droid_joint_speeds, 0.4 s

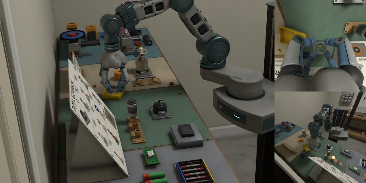R joints 73 -62 26 84 1 69 -37, 532 -241 95, 1 -1 -100, 90 43 0, 42, tips 0 -31 157, 30 0 157, 0 30 157, -31 0 157. Torso joints 591. Base. Camera 1201 1320 838, -40 -82 -41, -88 46 -6

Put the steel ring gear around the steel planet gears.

[0.18, -0.54, -0.57, 0.69, -0.03, -0.12, 0.41, 0.83, 0.000, 0.000, 0.000, 0.000, 0.000, 0.000, 0.000, 0.000, 0.000, 0.000, 0.000, 0.000, 0.000, 0.000, 0.000, 0.000]
